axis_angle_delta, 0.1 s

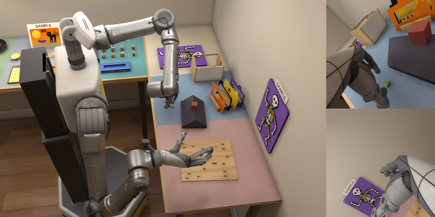R 434 -405 294, 84 54 3, 54 -84 0, 104, tips 9 -10 133, 25 112 135, 7 113 135, -11 113 131. L 468 37 31, 5 5 -100, -73 -67 -7, 24, tips 15 -23 122, 17 -78 124, 7 -47 80, -10 -44 71. Base. Camera 148 -1020 1233, 16 64 -75, 97 -25 0

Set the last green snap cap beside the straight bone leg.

right position: 0.0 0.0 0.0; rotation: -0.28 -0.90 0.33 0.1
left position: 0.0 -0.1 -0.7; rotation: -0.79 -0.18 -0.58 0.3; gripper: 2.4; thumb: 0.0 -0.1 0.1; middle: 0.0 0.0 0.0; ring: 0.0 0.0 0.0
base: 0.0 0.0 0.0
